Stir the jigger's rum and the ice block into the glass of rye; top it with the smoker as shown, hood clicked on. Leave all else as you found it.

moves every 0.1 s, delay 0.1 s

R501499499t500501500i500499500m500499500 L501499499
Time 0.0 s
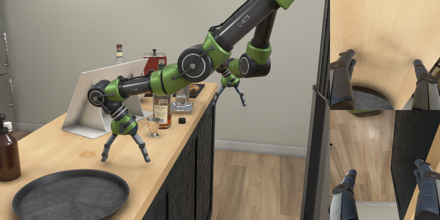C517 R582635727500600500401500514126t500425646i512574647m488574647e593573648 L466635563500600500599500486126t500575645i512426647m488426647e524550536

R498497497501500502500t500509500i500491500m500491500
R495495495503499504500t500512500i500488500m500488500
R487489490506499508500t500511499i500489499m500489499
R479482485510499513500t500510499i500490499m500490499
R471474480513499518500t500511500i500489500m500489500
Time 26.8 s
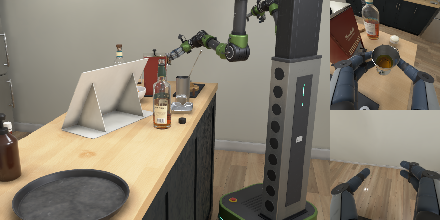C517 R659550947502554584600501497067t500457645i512542646m488542646e687575834 L510596851415552490488500599044t500531645i512469646m488472646e596576761

L485495501502500486500
L480494502503500480500
L478492503503500477500
L478492503504500475500
L482493503504501474500
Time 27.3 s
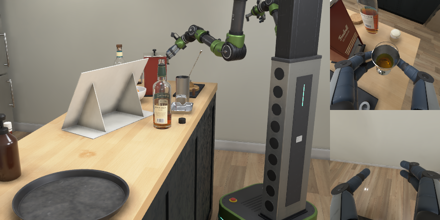C517 R659550947502554584600501497067t500457645i512542646m488542646e687575834 L504595853430570491487500599044t500531645i512469646m488472646e591576769

L486494502504501474500
L491495501504501474500
L495496499503500474500
L498497499503500474500
L499498499503500475500
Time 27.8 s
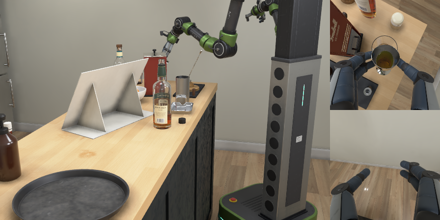C517 R659550947502554584600501497067t500457645i512542646m488542646e687575834 L500594853461592495488500599044t500531645i512469646m488472646e580573778

L499499499504500476500
L498499498503500478500
L498500498503500479500
L497501498503500480500
L497502498503500480500
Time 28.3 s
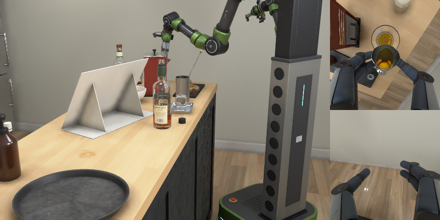C517 R659550947502554584600501497067t500457645i512542646m488542646e687575834 L500595853489599499488500599044t500531645i512469646m488472646e571570783

L497503498503500481500
L496503499503500481500
L496504499503500481500
L496505498503500480500
L495505498503500480500
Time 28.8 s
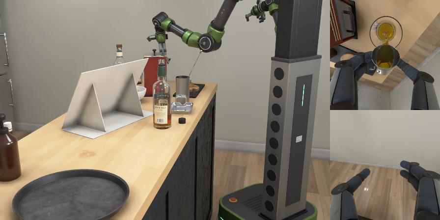C517 R659550947502554584600501497067t500457645i512542646m488542646e687575834 L499597853513599502488500599044t500531645i512469646m488472646e561566786

L495505498503500480500
L495506498503500481500
L495506498503500481500
L494506498503500481500
L494505498503500481500
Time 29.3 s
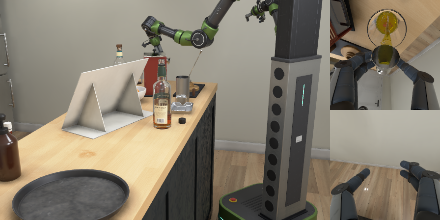C517 R659550947502554584600501497067t500457645i512542646m488542646e687575834 L498600853538592505488500599044t500531645i512469646m488472646e551560788

L494504498502500481500
L494503498503500481500
L494500498503500481500
L495499498503500483500
L495498498502500485500
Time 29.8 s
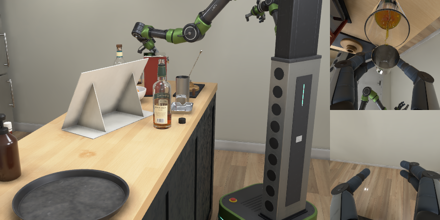C517 R659550947502554584600501497067t500457645i512542646m488542646e687575834 L495601853562578508488500599044t500531645i512469646m488472646e540552790

L498498499501500490500
hold
hold
L501498499
hold
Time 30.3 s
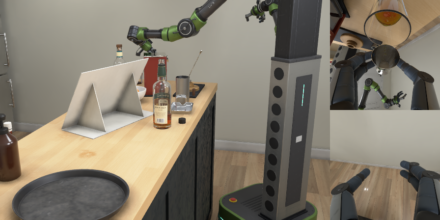C517 R659550947502554584600501497067t500457645i512542646m488542646e687575834 L495600853568573508488500599044t500531645i512469646m488472646e536547791

hold
Lt500490499i500508499
hold
hold
hold
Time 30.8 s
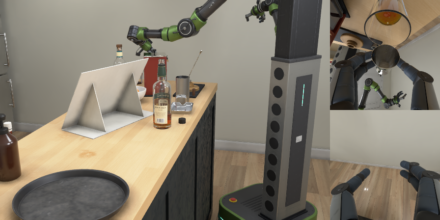C517 R659550947502554584600501497067t500457645i512542646m488542646e687575834 L495600853567573508488500599044t500531646i512468646m488472646e536547791

hold
L503499500
hold
hold
hold
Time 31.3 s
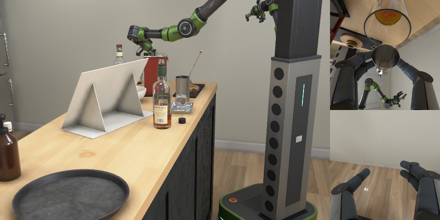C517 R659550947502554584600501497067t500457645i512542646m488542646e687575834 L495600853567573508488500599044t500531646i512468646m488472646e536548791

hold
L501498499
hold
hold
hold
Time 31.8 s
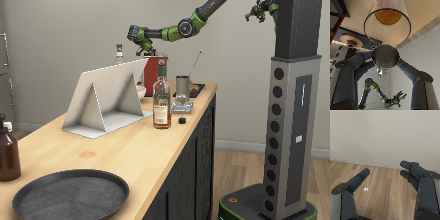C517 R659550947502554584600501497067t500457645i512542646m488542646e687575834 L495600853567573508488500599044t500531646i512468646m488472646e536548791

hold
hold
hold
hold
hold
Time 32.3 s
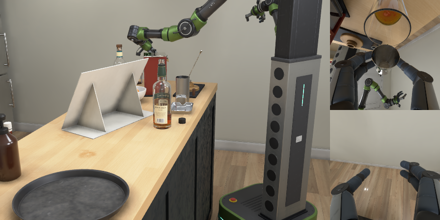C517 R659550947502554584600501497067t500457645i512542646m488542646e687575834 L495600853567573508488500599044t500531646i512468646m488472646e536548791

hold
R500498498 L503498499500500504500
L505497500499500510500
R499497498500499500500 L508495500498500516500
R501498498 L510494500497500521500
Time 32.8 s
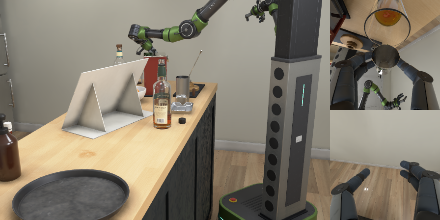C517 R658549947502554584600501497067t500457645i512542646m488542646e687575834 L495600853561579508488500599044t500531646i512468646m488472646e540552790

L511493500497500524500
L511493501497500525500
L511493501496500526500
L510492501496500526500
L509491500496500526500
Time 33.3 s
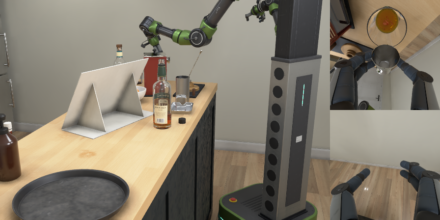C517 R659549946502554584600501498067t500457645i512542646m488542646e687575834 L498598853532595504488500599044t500531646i512468646m488472646e554562788

L508490500497500526500
L508489500497500526500
L507489500497500526500
L506488500497500526500
L505486500497502525500
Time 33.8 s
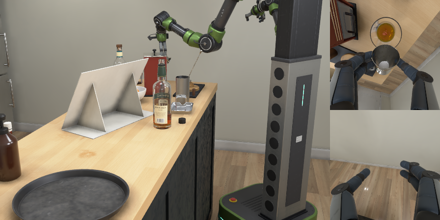C517 R659549946502554584600501498067t500457645i512542646m488542646e687575834 L500595854498600500488500599044t500531646i512468646m488472646e567568785

L500482502499505524500
L495478504501510522500
L488474506504515519500
L483471507506519516500
L479469508507521513500
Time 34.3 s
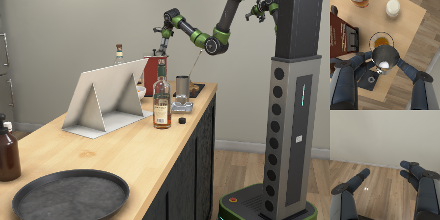C517 R659549946501554584600501498067t500457645i512542646m488542646e687575834 L496585856468594507505495600044t500531646i512468646m488472646e572571783

L477468508507522512500
L476468508508523511500
L477468508508523511500
L477468508508523511500
L477468508508523511500
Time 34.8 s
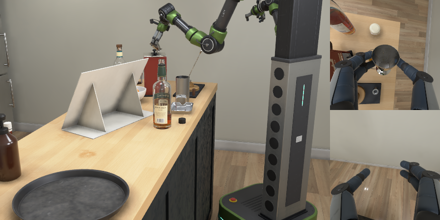C517 R659549946501554584600501498067t500457645i512542646m488542646e687575834 L488574860460588525533488594044t500531646i512468646m488472646e565568784

L478468508508523512500
L478468508508523512500
L478468507508522512500
L478468507508522512500
L478468507509522512500
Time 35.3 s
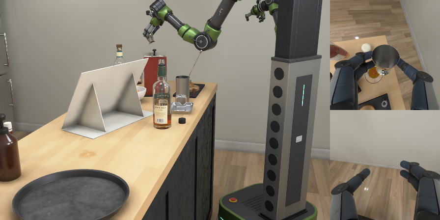C517 R658549946501554584600501498067t500457645i512542646m488542646e687575834 L478561864458577549564487576044t500531646i512468646m488472646e556564785

L479469507509523511500
L479469507509523511500
L479468507509522512500
L479468506509522512500
L479468506509522512500
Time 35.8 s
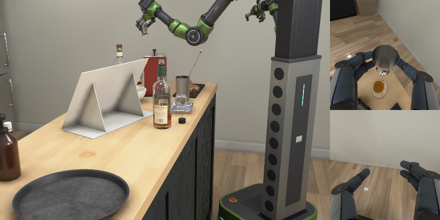C517 R658549946501554584600501498067t500457645i512542646m488542646e687575834 L469549868465563569585491551044t500531646i512468646m488472646e544556786

L480468506509522512500
L481469506509521512500
L485474504508518510500
L489479503506513508500
L494487501504508505500
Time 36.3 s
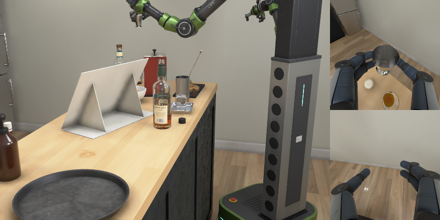C517 R658549946501554584600501498067t500457645i512542646m488542646e687575834 L463539870476552582596498529044t500531646i512468646m488472646e532546788

hold
L500496500
hold
hold
Lt500489497i500508499
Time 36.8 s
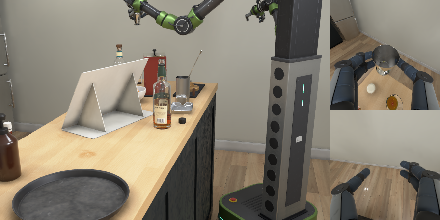C517 R658549946501554584600501498067t500457645i512542646m488542646e687575834 L462537871478550584597500526044t500531646i512468646m488472646e531544788

hold
hold
hold
R502500500
hold
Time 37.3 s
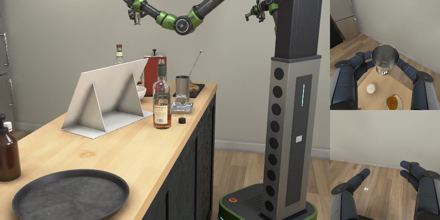C517 R658549946501554584600501498067t500457645i512542646m488542646e687575834 L462537871478550584597500526044t500530645i512468646m488472646e531544788

hold
R502499500 B499501502
B497505509
B494510520
B491515532
